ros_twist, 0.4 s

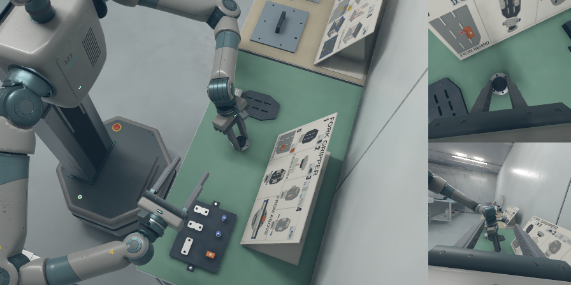R 542 -190 291, 17 99 0, 99 -17 -1, 82. L 611 64 26, 33 -11 -94, -31 -95 0, 38. Base. Camera 770 -591 1415, -16 40 -90, 94 35 -1

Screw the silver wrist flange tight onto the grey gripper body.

right_twist: {linear: {x: 0.000, y: 0.000, z: 0.000}, angular: {x: 0.00, y: 0.00, z: 0.00}}
right_gripper: {position: 0.082}
left_twist: {linear: {x: -0.001, y: -0.002, z: 0.159}, angular: {x: -0.07, y: 0.01, z: 0.00}}
left_gripper: {position: 0.028}
cmd_vel: {linear: {x: 0.000, y: 0.000}, angular: {z: 0.000}}
